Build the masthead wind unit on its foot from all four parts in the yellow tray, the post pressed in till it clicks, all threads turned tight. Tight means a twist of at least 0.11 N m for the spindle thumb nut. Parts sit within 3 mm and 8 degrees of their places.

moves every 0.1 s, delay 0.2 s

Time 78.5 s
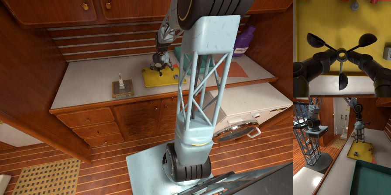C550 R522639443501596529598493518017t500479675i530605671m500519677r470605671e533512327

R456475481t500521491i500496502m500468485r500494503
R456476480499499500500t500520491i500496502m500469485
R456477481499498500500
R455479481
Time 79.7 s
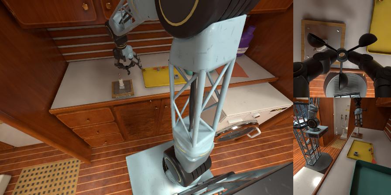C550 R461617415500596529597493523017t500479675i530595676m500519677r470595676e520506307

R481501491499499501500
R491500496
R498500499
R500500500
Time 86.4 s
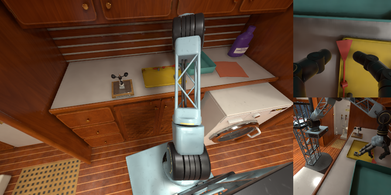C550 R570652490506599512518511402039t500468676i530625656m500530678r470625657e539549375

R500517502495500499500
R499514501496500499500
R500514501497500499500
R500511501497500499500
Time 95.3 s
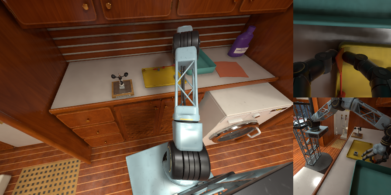C550 R570664491499600495519495402005t500482675i530601673m500510676r470601673e545565386

Ri500504497r500504497
Ri500503498m500501501r500503498
Rt500502499i500503498r500503498
R500500499t500502499
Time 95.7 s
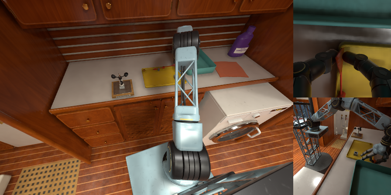C550 R570663491499600495519495402004t500482676i530606671m500510676r470606670e545565386

Ri500502499r500502499
hold
Ri500501499r500501499
hold
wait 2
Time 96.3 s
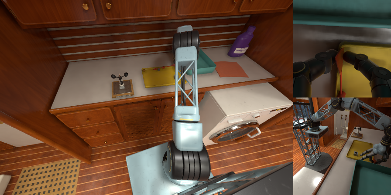C550 R570663491499600495519495402006t500482676i530610668m500511677r470609668e545565385

Rr500501500
hold
hold
hold
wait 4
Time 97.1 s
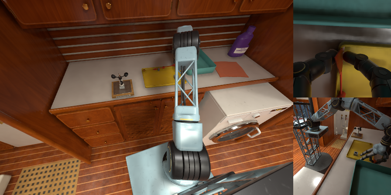C550 R570663491499600495519495402006t500482676i530610668m500511677r470611668e545565385

hold
hold
hold
hold
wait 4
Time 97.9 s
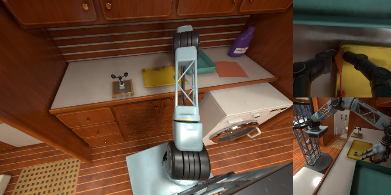C550 R570663491499600495519495402006t500482676i530610668m500511677r470611668e545565385

hold
R500498499
R500496499
R500495499
R500495499t500503500m500499500
R501496497t500503500
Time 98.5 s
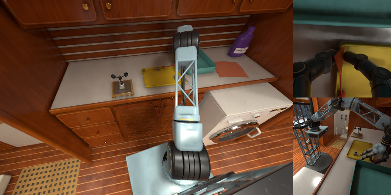C550 R570663491499600495519495402006t500482676i530610668m500511677r470611668e545565385

R501497496t500502500
R501498496t500502500m500499500
R500500496m500498500
R500500497
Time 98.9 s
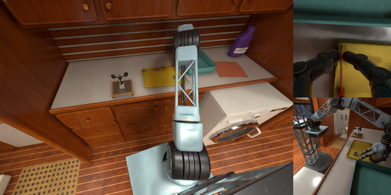C550 R571661490499600495519495402002t500485675i530610668m500510677r470611668e545563384

Rt500499500i500515489m500500501r500514489
R500500499m500498501
Rm500500501
Rt500503499i500501499m500497499r500501499
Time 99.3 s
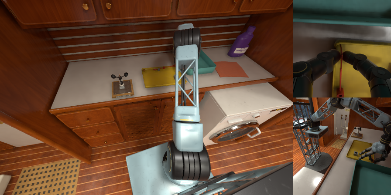C550 R571661489499600495519495402001t500485676i530613666m500510677r470613666e545562384

Ri500497503r500497503
Rt500506498i500496504m500495497r500495504
R500499500t500513495i500496504m500484492r500494505
Rt500521490i500494505m500472483r500493505
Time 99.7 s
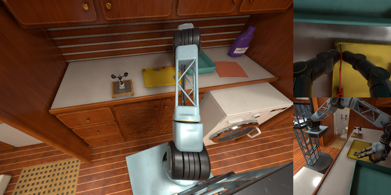C550 R571661489499600495519495402000t500485676i530623659m500508677r470622659e545562384

R500499499t500525487i500493506m500468479r500492506
Rt500525487i500493506m500468479r500492506
Ri500494504m500468480r500492505
Ri500495503r500492505
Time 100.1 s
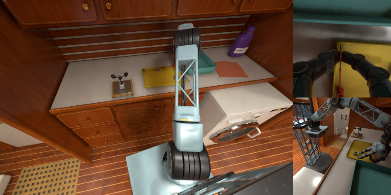C550 R571661489499600495519495402000t500487675i530615666m500506676r470613666e545562384

Ri500497502r500494504
Rr500493504
hold
Ri500503498r500498501
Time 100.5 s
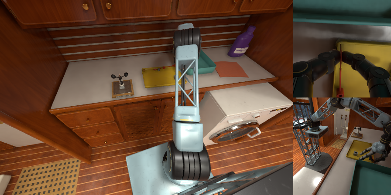C550 R571661489499600495519495402000t500487675i530605672m500506676r470605672e545562384

R500499499r500498501
R500496499503500501500
R501491499506500501500
R501478498509500501500
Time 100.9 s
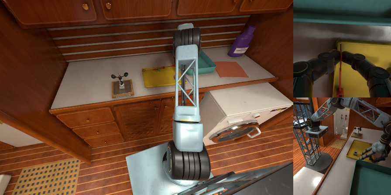C550 R571661488499600496519497402000t500488675i530605672m500506676r470600675e545560382

R498467498509499502500
R489458493508497501500
R478458488506495500500
R465465483503493500500
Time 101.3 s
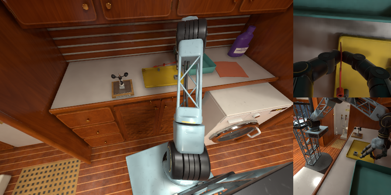C550 R569648487497600509521510403000t500488675i530605672m500506676r470599675e544547373

R458475480500491499500
R455481478498490498500
R453481478497490498500
R453481478496490498500e484485483
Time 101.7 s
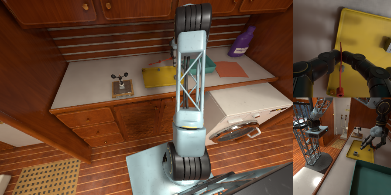C550 R552636479497599511533511406000t500488675i530605672m500506676r470599675e536535362

R454482478494489498500
R454482478494489498500
R453482478494489498500
R453482478494490498500
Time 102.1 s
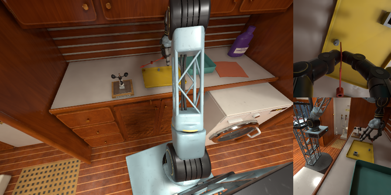C550 R532628469499600505548505412000t500488675i530605672m500506676r470599675e529529355

R454483479494490499500
R453485478494489500500
R452487477495489500500
R452489477497489500500
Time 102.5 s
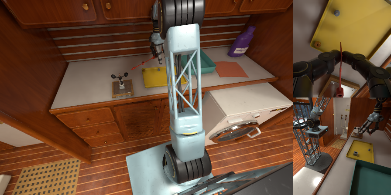C550 R512621459501600497561497421000t500488675i530605672m500506676r470599675e522526349

R452492477498489501500e491493487
R452496476498489502500
R453499476498489502500
R454500478498490502500
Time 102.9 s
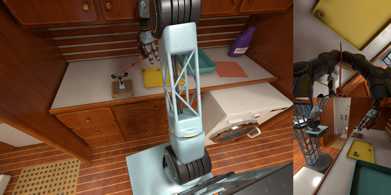C550 R492617449501600494573495432000t500488675i530605672m500506676r470599675e517523344

R461501481498491502500
R472501486498493501500
R481500491499496501500
R491500496
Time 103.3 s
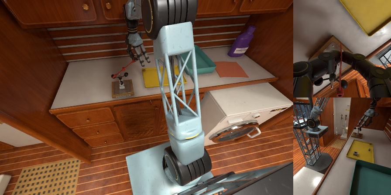C550 R476617441500600492581495442000t500488675i530605672m500506676r470599675e513522341

hold
hold
hold
R495503501498500501500
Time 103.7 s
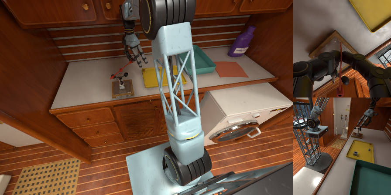C550 R473618440500600492583495444000t500488675i530605672m500506676r470599675e512522340

R491507503
R489511504497500501500
R490511502
R494510502499500501500
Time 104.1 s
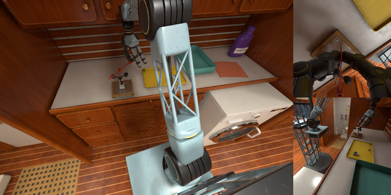C550 R470620440499599489583495444000t500488675i530605672m500506676r470599675e511523342

R497509500
hold
hold
hold
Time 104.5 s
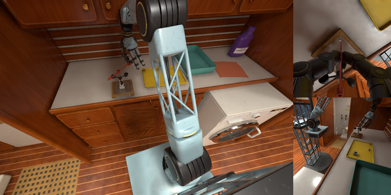C550 R468624441498599488583495444000t500488675i530605672m500506676r470599675e509526345

hold
hold
R501501500
R502502500
R501504500
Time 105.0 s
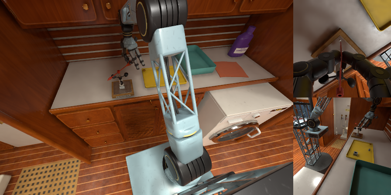C550 R468624441498599488583495444000t500488675i530605672m500506676r470599675e509525345

R500505500
R500506500
R500506500
R500505500
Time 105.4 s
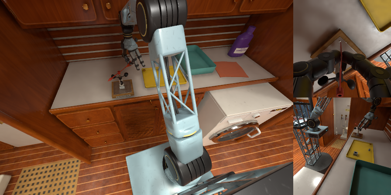C550 R468626441498599488583495444000t500488675i530605672m500506676r470599675e509526346

R500505500
R500506500
R500506500
R500505500
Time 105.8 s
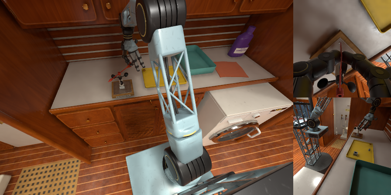C550 R468628441498599488583495444000t500488675i530605672m500506676r470599675e509526346

R501505499
R501506500
R500505500
R500503500
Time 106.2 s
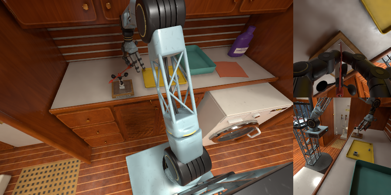C550 R468631441498599488583495444000t500488675i530605672m500506676r470599675e509527347

R500501500
hold
hold
Rt500512495i500501499m500483492
Rt500499500i500501500m500499500
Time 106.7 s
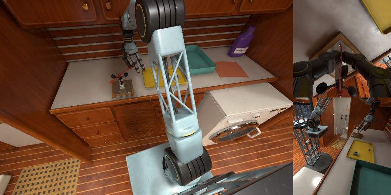C550 R468632441498599488583495444000t500487675i530604673m500506676r470599675e508527347

Ri500501500m500501500
hold
Rt500500499m500500499
Rt500499499m500500499
Rt500495500i500502499m500504500r500502499
Rt500490500i500508494m500512501r500513492
Rt500487501i500514490m500516502r500516490
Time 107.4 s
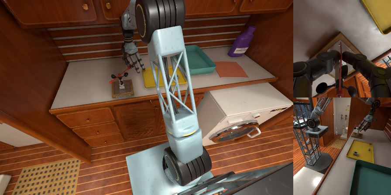C550 R468632441498599488583495444002t500484675i530605672m500509676r470599675e508527347

Rt500488501i500511492m500515502r500515490
Rt500493501i500511491m500509501r500513490
Ri500508493r500510492
Rt500499500r500507494
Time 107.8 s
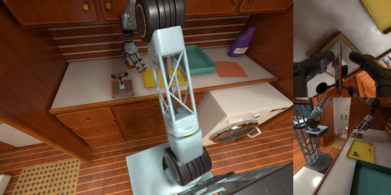C550 R468632441498599488583495444029t500472676i530617664m500525678r470615665e508527347

Rr500504496
Ri500502498r500502498
hold
R503495503500498500500
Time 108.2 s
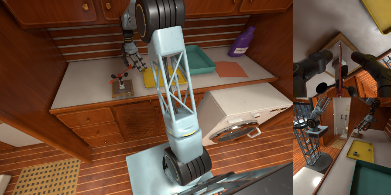C550 R468632441498599488583495444033t500471676i530624658m500527678r470624657e508527347

R507487509500496500500
R510482515500492500500
R513483517501487500500
R513488515502483500500
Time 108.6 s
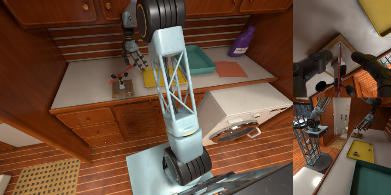C550 R470628444498599488585495448033t500471676i530624657m500527678r470625657e509527348

R511493511503481500500e510501505
R509497509503481500500
R509500508503481500500
R508502507502481499500
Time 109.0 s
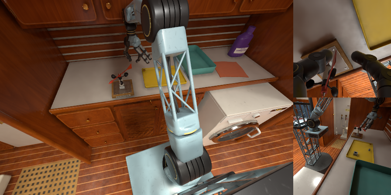C550 R475624450501600491596496471033t500471676i530625657m500527678r470625657e512528350

R507503506502481499500
R507503506502481499500
R508503505502481499500
R507503506502481499500
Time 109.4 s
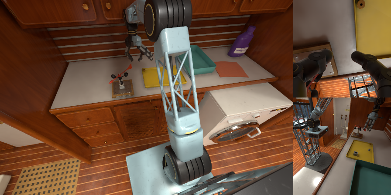C550 R479625453505600495600496504033t500471676i530625657m500527678r470625657e515529351

R507504506501481499500
R507504505501481499500
R508505506501481499500
R507505506501481499500
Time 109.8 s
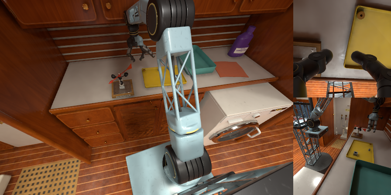C550 R481626455507600498596494529033t500471676i530625657m500527678r470625657e517529352

R507505506501481499500
R508505506501481499500
R507505506501481499500
R507506506501481499500
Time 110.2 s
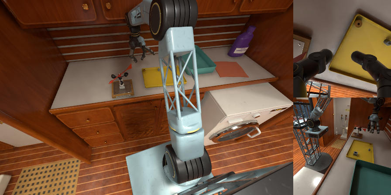C550 R485628458508600501583492555033t500471676i530625657m500527678r470625657e519529353

R507506507501481499500
R508506507501481499500
R507507506501481499500
R508507506500481499500
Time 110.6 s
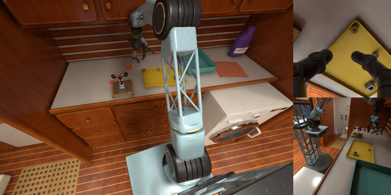C550 R488631461509599505563491577033t500471676i530625657m500527678r470625657e521529354

R508506507500481499500e511503506
R507507508500481499500e512503506
R507507507500481499500
R506507506500481499500
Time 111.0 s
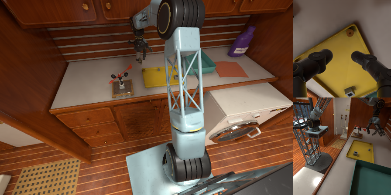C550 R491634465508599508535490593033t500471676i530625657m500527678r470625657e527531357

R506507505500481499500
R506507505499481500500
R506507505499481500500
R506507506499481500500
